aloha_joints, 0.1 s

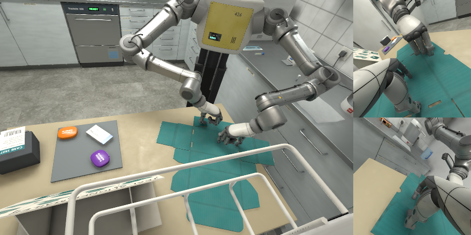R joints 56 43 -74 113 73 -40 -17, 532 13 20, 7 14 -99, -3 99 14, 17, tips 16 27 123, 18 73 123, 7 47 80, -11 43 72. L joints 57 48 -66 98 90 -51 -32, 624 105 18, 0 -1 -100, -11 99 -1, 46, tips 12 -8 133, 16 -94 135, 7 -47 81, -11 -43 71. Torso joints 808. Base. Camera 1181 -131 686, -70 -3 -72, -16 98 12
[0.991, 0.830, -1.148, 1.713, 1.571, -0.885, -0.555, 0.44, 0.012, -0.008, 0.133, 0.016, -0.094, 0.135, 0.007, -0.047, 0.081, -0.011, -0.043, 0.071, 0.975, 0.755, -1.283, 1.976, 1.271, -0.693, -0.298, 0.17, 0.016, 0.027, 0.123, 0.018, 0.073, 0.123, 0.007, 0.047, 0.080, -0.011, 0.043, 0.072, 0.808, 0.000, 0.000, 0.000]

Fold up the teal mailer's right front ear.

[0.979, 0.814, -1.158, 1.688, 1.566, -0.877, -0.570, 0.41, 0.013, -0.014, 0.134, 0.015, -0.098, 0.134, 0.007, -0.046, 0.080, -0.011, -0.043, 0.072, 0.975, 0.756, -1.282, 1.972, 1.277, -0.691, -0.304, 0.18, 0.016, 0.026, 0.123, 0.018, 0.073, 0.123, 0.007, 0.047, 0.080, -0.011, 0.043, 0.071, 0.807, 0.000, 0.000, 0.000]
